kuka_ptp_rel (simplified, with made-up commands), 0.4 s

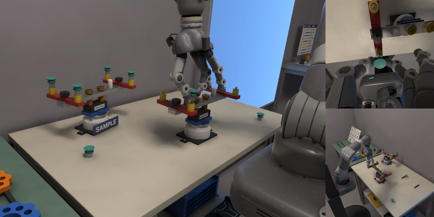R joints 85 38 115 122 -64 102 111, 390 21 211, -10 -4 -99, -16 -99 6, 20, tips 0 -23 175, 30 95 176, 0 21 177, -30 94 176. Torso joints 680. Base. Camera -74 634 428, 64 -68 -34, -71 -70 6

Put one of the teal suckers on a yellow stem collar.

PTP_REL {A1 -0.75, A2 0.40, A3 -1.10, A4 0.98, A5 -0.11, A6 -1.50, A7 1.23}
GRIP(5.4)
